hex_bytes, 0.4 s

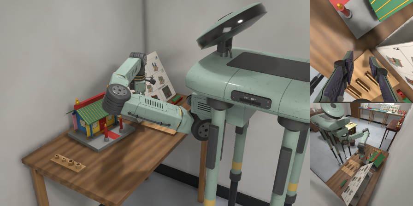R -86 758 1455, 0 100 -1, -26 1 97, 34. Base. Camera 893, -1 45 89, 100 1 0

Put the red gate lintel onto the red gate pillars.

470AD48A27F680757DB6B800800800
